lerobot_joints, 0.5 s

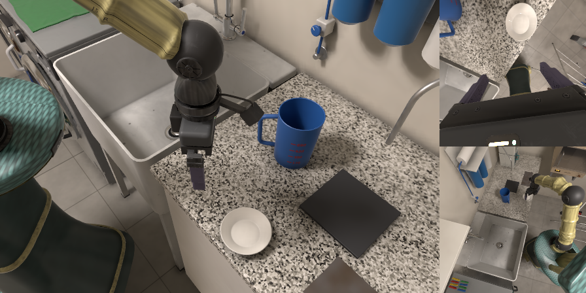R joints 9 28 5 100 -3 52 -3, 542 -42 517, 0 0 -100, 0 -100 0, 110. Torso joints 714. Camera 611 -414 1005, -7 63 -78, 100 9 -1
{"j1.pos": 8.6, "j2.pos": 27.9, "j3.pos": 4.9, "j4.pos": 99.8, "j5.pos": -2.9, "j6.pos": 52.5, "j7.pos": -2.5, "grip.pos": 100, "t1.pos": 714.2}

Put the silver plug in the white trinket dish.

{"j1.pos": 8.5, "j2.pos": 27.2, "j3.pos": 4.8, "j4.pos": 99.4, "j5.pos": -2.7, "j6.pos": 53.5, "j7.pos": -2.6, "grip.pos": 100, "t1.pos": 692.0}
